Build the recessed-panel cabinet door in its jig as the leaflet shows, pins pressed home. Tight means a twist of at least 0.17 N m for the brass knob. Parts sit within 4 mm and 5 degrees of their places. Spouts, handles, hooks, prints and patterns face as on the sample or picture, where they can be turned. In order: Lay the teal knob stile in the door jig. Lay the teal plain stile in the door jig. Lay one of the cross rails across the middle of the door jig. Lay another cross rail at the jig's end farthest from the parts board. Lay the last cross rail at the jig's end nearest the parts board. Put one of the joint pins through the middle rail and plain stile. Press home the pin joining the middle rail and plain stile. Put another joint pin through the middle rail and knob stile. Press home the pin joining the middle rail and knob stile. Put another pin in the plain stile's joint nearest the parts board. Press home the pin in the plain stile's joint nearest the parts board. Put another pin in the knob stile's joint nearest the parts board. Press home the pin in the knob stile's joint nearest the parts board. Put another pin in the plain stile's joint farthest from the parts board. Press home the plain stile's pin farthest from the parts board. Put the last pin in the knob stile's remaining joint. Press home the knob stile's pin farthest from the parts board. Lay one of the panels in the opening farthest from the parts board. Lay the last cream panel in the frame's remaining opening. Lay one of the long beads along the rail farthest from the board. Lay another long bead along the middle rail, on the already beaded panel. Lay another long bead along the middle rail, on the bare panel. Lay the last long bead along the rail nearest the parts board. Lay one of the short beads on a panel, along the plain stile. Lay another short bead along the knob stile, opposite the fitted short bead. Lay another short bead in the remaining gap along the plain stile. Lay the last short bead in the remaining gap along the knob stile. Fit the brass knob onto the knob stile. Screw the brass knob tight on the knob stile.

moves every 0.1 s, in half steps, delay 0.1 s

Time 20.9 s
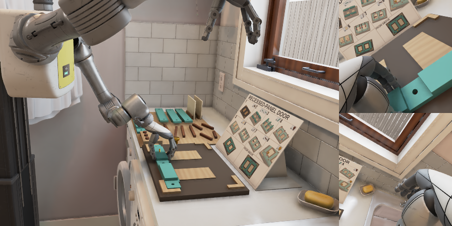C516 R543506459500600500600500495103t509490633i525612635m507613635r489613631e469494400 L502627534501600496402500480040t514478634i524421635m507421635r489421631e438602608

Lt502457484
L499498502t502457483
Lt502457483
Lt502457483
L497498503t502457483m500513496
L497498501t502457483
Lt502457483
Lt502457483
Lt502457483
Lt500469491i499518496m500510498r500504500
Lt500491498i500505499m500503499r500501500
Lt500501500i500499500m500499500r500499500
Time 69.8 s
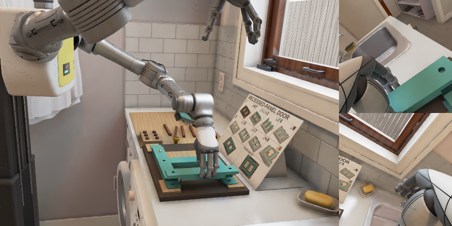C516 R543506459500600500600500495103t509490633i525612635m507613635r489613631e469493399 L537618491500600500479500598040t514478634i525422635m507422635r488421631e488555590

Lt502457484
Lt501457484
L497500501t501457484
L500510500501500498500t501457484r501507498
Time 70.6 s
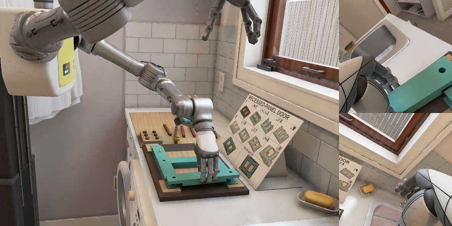C516 R543506459500600500600500495103t509490633i525612635m507613635r489613631e469493399 L538623490503600501479500598040t514478634i525422635m507422635r489422631e487557588

L488504501500500500500t501457484
L494504504499500506500t501457484
L500506504498500510500t501457484
L499504506t501457484
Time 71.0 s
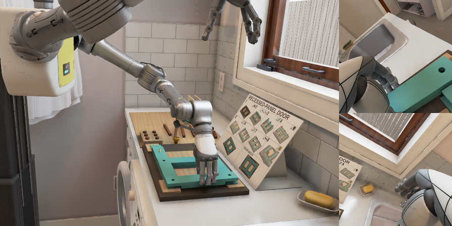C516 R543506459500600500600500495103t509490633i525612635m507613635r489613631e469493399 L538625490500600501479500598040t514478634i525422635m507422635r489421631e486558587

L498502510t501457484
L497504507t501457484
L498506504t501457484
L499504502t501457484r500507498
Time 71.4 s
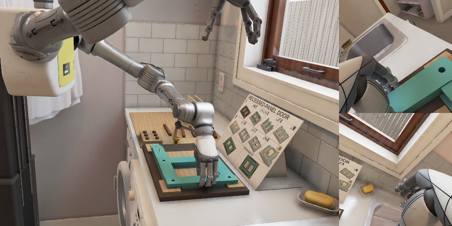C516 R543506459500600500600500495103t509490633i525612635m507613635r489613631e469493399 L538627491499600500479500598040t514478634i525422636m507422635r489421631e486558587

Lt501457484
Lt501457484
Lt501457484r500506499
L497500503t500467490i498519495m500510498r500505499
Lt500488498i499506499m500503499r500502500
Lt500501500i500499500m500499500r500499500
hold
Li500499500m500499500r500499500
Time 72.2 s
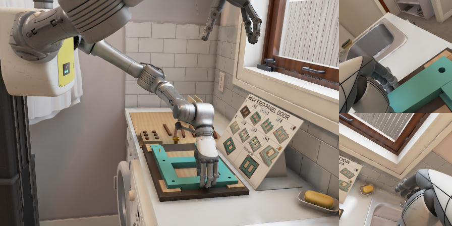C516 R543506459500600500600500495103t509490633i525612635m507613635r489613631e469493399 L538627491499600500479500598042t514480634i525421636m507421635r489421631e486559587

Lt500500499r500499500
Lt500502500i500498500m500497500r500497500
Lt499506500i500494500m500494500r500494500
Lt499504501i500494500
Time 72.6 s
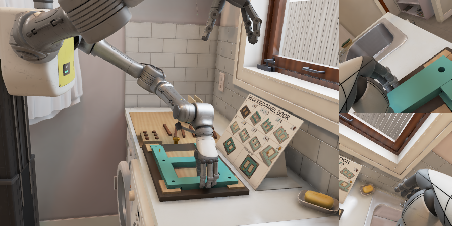C516 R543506459500600500600500495103t509490633i525612635m507613635r489613631e469493399 L538627491499600500479500598047t513482634i525419636m507418636r489418631e486559587

Lt500501500i500497500m500498500r500498500
Lt500498500i500501500m499501500r500501500
hold
Lt500498500
Lm500501500
hold
L497494501e503504497
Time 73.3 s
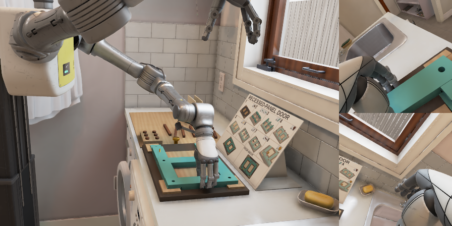C516 R543506459500600500600500495103t509490633i525612635m507613635r489613631e469493399 L538627491499600500479500598051t513483634i525416636m506415636r489415631e486559587

L497476501
L498458505
L497448521500498500500
L495452541500494500500
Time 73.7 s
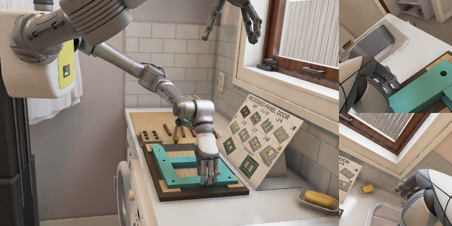C516 R543506459500600500600500495103t509490633i525612635m507613635r489613631e469494400 L538623491499600500479500598050t513483634i525416636m506416636r489415631e487558589

L496466573500488500500
L496484597500480500500
L496494610499474502500
L496498612499472502500
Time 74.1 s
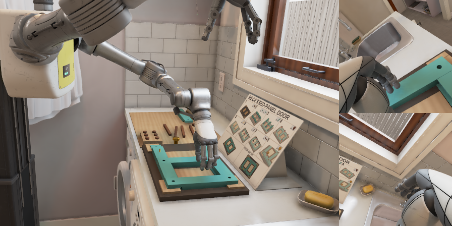C516 R543506459500600500600500495103t509490633i525612635m507613635r489613631e469494400 L538616505500600500470500595050t513483634i525416636m506416636r489415631e486557605

L496500612500472500500
L496500610500472500500
L496500610502474501500
L496500610502474501500e459498576
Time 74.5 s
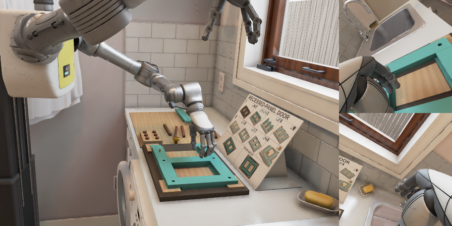C516 R543506459500600500600500495103t509490633i525612635m507613635r489613631e469494400 L537615529500600499450501587050t513483634i525416636m506416636r489416631e477561626

L496500612500472500500e456496574
L496500612500472500500
L496500612502472501500
L496500610502472501500
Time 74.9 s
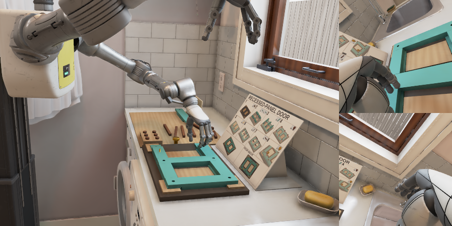C516 R543506459500600500600500495103t509490633i525612635m507613635r489613631e469494400 L537615553500600499433501575050t513483634i525416636m506416636r489416631e466561643

L496498610500474500500
L496498610500474500500
L496500610502472501500
L495500609502472501500
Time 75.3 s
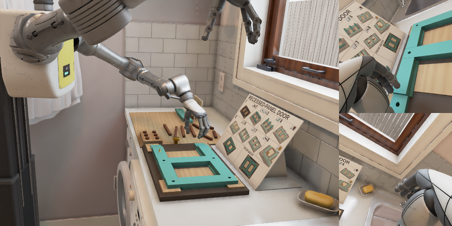C516 R543506459500600500600500495103t509490633i525612635m507613635r489613631e469494400 L537615578500600499419501559050t513483634i525416636m506416636r489415631e454559656

L496500610500472500500
L496498610500472500500
L496498610502472501500
L495500608503472499500e465476530
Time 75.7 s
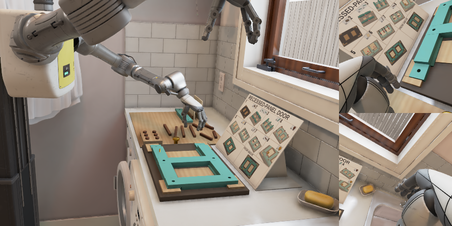C516 R543506459500600500600500495103t509490633i525612635m507613635r489613631e469494400 L536615602500600499408500540050t513483634i525416636m506416636r489416631e442556666

L497500608501472498500e465476528
L497498608500474500500e466482522
L497498608500472500500e469484519
L495498608502472501500
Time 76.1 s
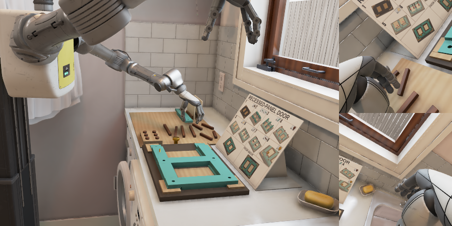C516 R543506459500600500600500495103t509490633i525612635m507613635r489613631e469494400 L536615626500600499402500520050t513483634i525416636m506416636r489416631e433551673

L495498609502472501500
L496498610503472499500
L495500608503472499500
L497498604501474498500
